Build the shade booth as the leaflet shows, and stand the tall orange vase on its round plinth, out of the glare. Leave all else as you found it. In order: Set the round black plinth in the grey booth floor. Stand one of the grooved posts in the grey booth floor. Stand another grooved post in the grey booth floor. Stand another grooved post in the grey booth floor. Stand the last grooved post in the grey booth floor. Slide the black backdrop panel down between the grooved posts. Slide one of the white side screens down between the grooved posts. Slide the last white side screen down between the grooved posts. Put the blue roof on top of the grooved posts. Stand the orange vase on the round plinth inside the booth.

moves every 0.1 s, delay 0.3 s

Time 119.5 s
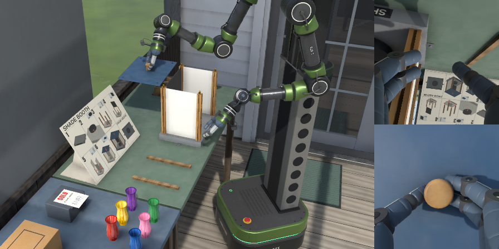C533 R455753770465594500488495599017t500483644i512518646m488516646e548740800 L528801692439577520473503404038t500528645i512473646m488473647e650740702

R565480464500503500500t500510496m500492497 L499498573506514511500
R568486464i500491497 L495497569506514511500
R569490464500502500500t500509497 L494498558506512509500
R569494464500502500500m500493497 L495498545505509507500
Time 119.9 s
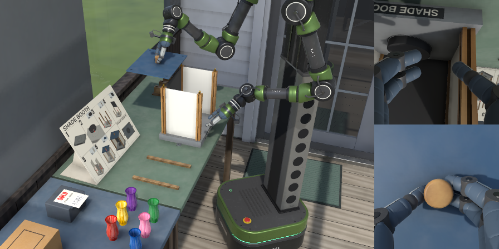C533 R469741761466594502491495599017t500483644i512518646m488516646e550740796 L532801715435570530461503408038t500528645i512473646m488473647e654738687

R567499465500502500500 L497498528503506505500
R563504467499502500500t500509497i500492497
R550511474499502500500 L500499506
R536515482
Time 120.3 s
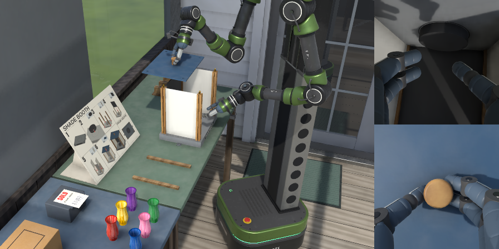C533 R490738749466594503493495600017t500483644i512518646m488517646e562744794 L529800732433561542450504413038t500528645i512473646m488473647e646740680

R520513491
hold
hold
R502500500500500500500
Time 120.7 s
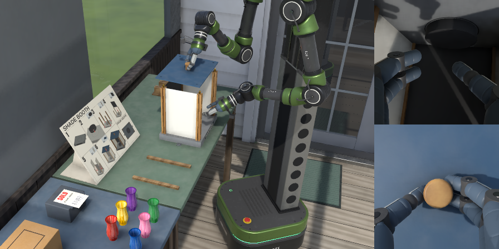C533 R505741741466594503495495600017t500482644i512518646m488517646e573746796 L529800735432560543448503415038t500528645i512473646m488473647e644740679

hold
hold
R502505500499499498500
R502512499499498497500
